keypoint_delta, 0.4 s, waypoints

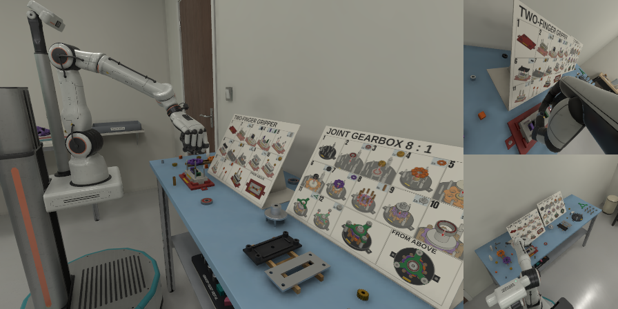R -162 286 1036, 1 100 -2, 85 -2 -53, 0, tips 24 49 154, 26 78 156, 9 64 89, -14 61 80, -31 59 72. Base. Camera 387, 0 26 96, 100 1 0

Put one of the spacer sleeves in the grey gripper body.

R500523509505500499497500503t501505498i500496497m500500500r499500500l501500500 B500500500
